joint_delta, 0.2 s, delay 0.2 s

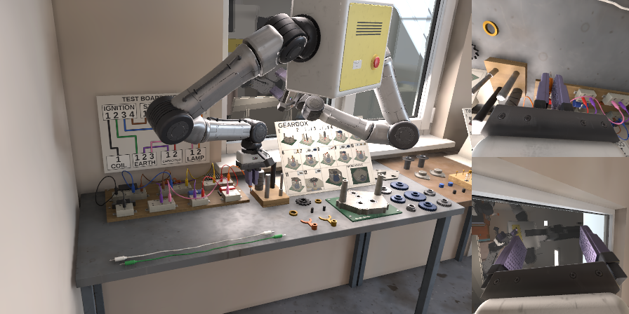R joints -33 6 -35 139 34 18 6, 283 -64 1185, 85 20 48, -52 38 76, 94. L joints 35 53 -104 137 27 -80 69, 157 205 893, -5 2 -100, 43 90 0, 9. Torso joints 501. Base. Camera -616 1082 1411, 65 -67 -35, -71 -70 3

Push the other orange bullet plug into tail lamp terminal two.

R501500500499500501500500 L445540496482192630562491 B500500500
